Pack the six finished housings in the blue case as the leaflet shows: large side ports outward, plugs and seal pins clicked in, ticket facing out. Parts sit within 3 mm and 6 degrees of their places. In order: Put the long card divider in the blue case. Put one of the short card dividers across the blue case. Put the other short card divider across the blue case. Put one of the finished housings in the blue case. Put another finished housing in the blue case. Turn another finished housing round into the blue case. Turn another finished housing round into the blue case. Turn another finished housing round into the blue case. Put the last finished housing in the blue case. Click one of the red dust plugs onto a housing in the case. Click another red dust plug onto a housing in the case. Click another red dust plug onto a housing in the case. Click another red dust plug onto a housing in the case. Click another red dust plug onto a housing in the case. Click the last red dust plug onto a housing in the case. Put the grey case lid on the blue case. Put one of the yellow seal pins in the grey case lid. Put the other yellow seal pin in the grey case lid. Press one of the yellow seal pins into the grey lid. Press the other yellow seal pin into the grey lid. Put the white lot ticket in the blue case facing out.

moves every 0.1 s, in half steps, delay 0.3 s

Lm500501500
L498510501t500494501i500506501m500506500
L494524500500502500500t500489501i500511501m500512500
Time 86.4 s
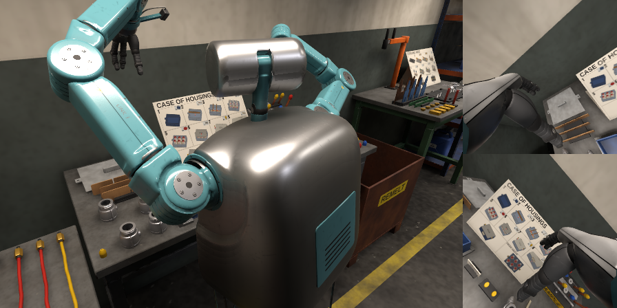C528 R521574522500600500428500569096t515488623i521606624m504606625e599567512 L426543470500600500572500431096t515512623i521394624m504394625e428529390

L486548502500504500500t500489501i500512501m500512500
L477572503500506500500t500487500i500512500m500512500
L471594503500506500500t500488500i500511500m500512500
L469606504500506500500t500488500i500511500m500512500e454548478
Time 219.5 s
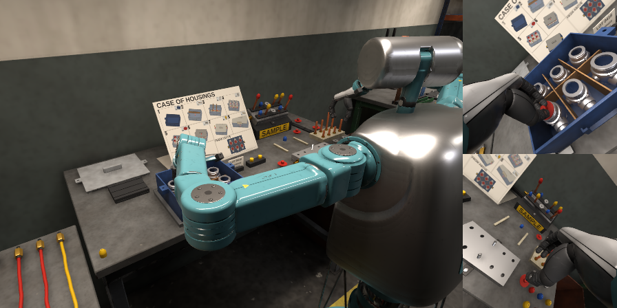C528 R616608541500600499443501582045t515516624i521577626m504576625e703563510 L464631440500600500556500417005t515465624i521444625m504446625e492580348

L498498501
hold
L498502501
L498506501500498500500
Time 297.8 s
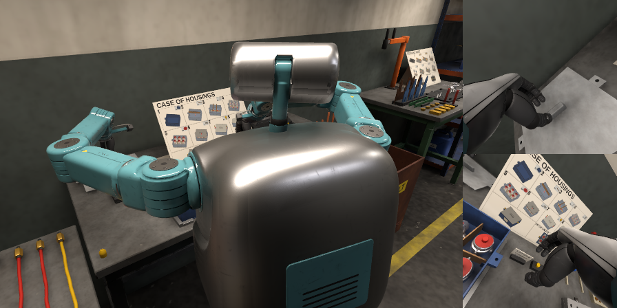C528 R510613486501600500462500592050t516515624i522579626m504579625e594570483 L383633498500600500556500417028t515475624i521432626m504431626e405584405

R418538473501498502500e417520488
R450540484e451520492
R480534493
R496520500
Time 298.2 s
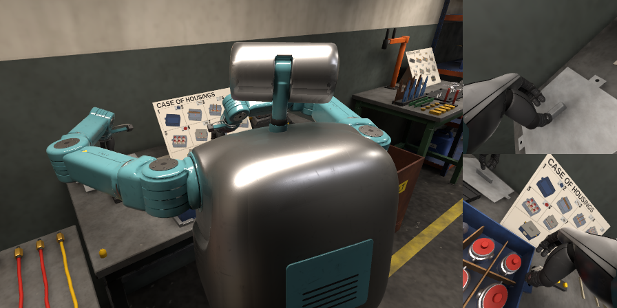C528 R489619479501600500459500591050t516515624i522579626m504579625e570571483 L383634498500600500556500417028t515475624i521432626m504431626e405584405

R500508500
hold
hold
hold
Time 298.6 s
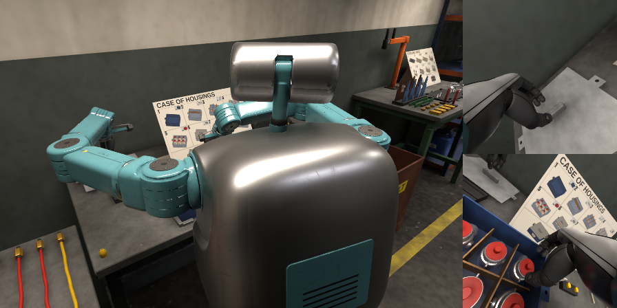C528 R484625478501600500459500591050t516515624i522579626m504579625e563575481 L383633498500600500556500417028t515475624i521432626m504431626e405584405

hold
R502510499500498500500
R501522497
R501534497
R501538497t500504500i500497500m500497500
R502536499t500506500i500495500m500495500
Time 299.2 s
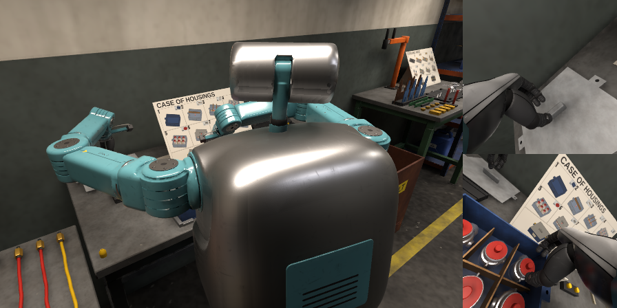C528 R485626477500600500458500591050t516515624i522579626m504579625e563575482 L383633498500600500556500417028t515475624i521432626m504431626e405584405

R500528500i500495500
R500516500t499504500i500494500m500495500
Rt499499500i500494500m500495500
Ri499499500m500495500
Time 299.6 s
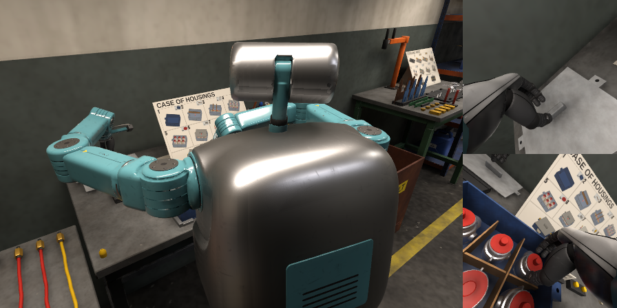C528 R485634477500600500458500591042t516519624i522575626m504575625e563580482 L383633498500600500556500417028t515475624i521432626m504431626e405584405

Rt500499500m500495500
Rt500501500i499497499m500501500
Rt501511498i500491498m500498499
Rt501518496i500487497m500496498
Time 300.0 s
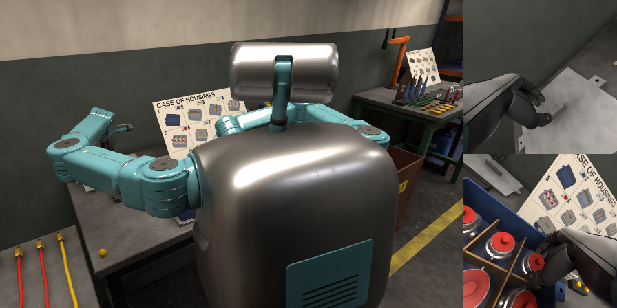C528 R485635477500600500458500591040t515517624i521573626m504571625e563581482 L383633498500600500556500417028t515475624i521432626m504431626e405584405

Rt501519496
Rt501517497i499488498m500495499
Rt501517497
Rm501494499
R498502501t502518496i499487497m501494498
R496504500t502519496
R493504499
Rt502522495i500486496m500494498
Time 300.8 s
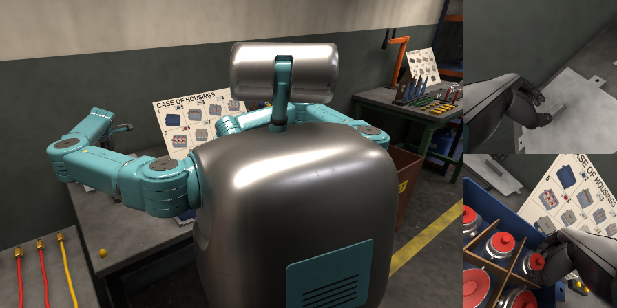C528 R485635477500600501458500591036t515519624i521571626m504570625e563581482 L383633498500600500556500417028t515475624i521432626m504431626e405584405

Rt502524494i500484496m500493498
hold
hold
R500502500t501512498i499493498m500496499
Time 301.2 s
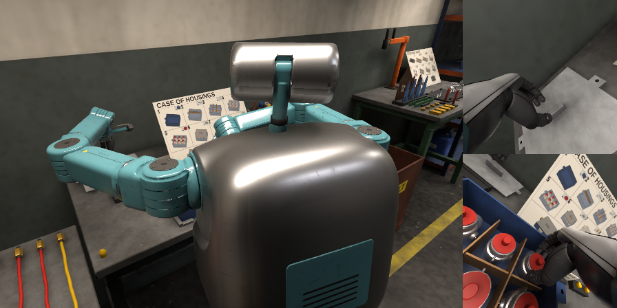C528 R484635477500600501458500591036t515519624i521570625m504570625e562581481 L383633498500600500556500417028t515475624i521432626m504431626e405584405

R501500502t500499500i499500500m501500500
Ri500501500m500501500
Rt500498500i500502500m500502500
R500500500t500499500i500502500m500502500
R500498500t500498500i500503500m500503500
R500486500t500497500i500503500m500503500
R503470501501500502500t500504500i499497500m500497500
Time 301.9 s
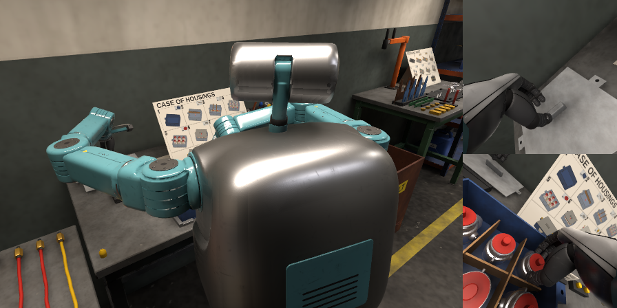C528 R484635477500600500458500591040t515517624i522572625m504572625e563581481 L383633498500600500556500417028t515475624i521432626m504431626e405584405

R515450505t500506500i499495500m500495500e517468504
R532438511e535460507
R560442521500502500500t500505500i500496500m500496500e560468510
R585456528t500505500i500497500e589476511
